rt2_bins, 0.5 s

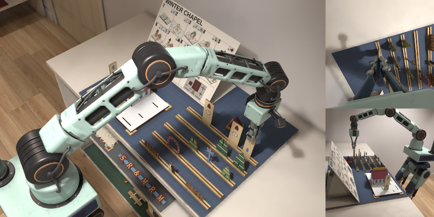R 625 -242 961, 0 0 -100, -100 1 0, 3. Base. Camera -45 -543 1914, 42 48 -77, 75 -66 0

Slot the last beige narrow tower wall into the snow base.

0 129 128 145 128 128 128 255 128 128 128
